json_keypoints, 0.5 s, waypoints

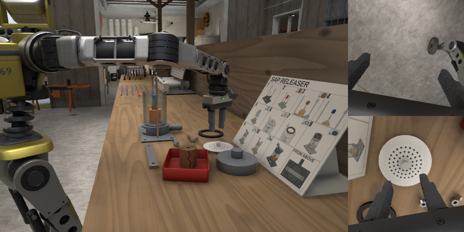R 509 -442 85, 0 0 -100, -100 7 0, 44. L 160 553 252, 0 0 -100, 0 -100 0, 110. Base. Camera -244 -986 342, 68 70 -23, 71 -70 -1
{"right": {"points": [509.0, -442.2, 204.6, 541.1, -444.2, 84.7, 477.7, -439.9, 84.5]}, "left": {"points": [160.1, 553.2, 371.9, 160.2, 488.3, 251.8, 160.1, 618.3, 251.9]}, "base": [0.0, 0.0, 0.000]}

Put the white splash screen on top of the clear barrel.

{"right": {"points": [506.8, -453.3, 145.2, 539.1, -455.4, 25.4, 475.8, -451.1, 25.1]}, "left": {"points": [160.1, 553.3, 371.8, 160.2, 488.4, 251.7, 160.1, 618.4, 251.8]}, "base": [-0.1, -0.1, 0.000]}
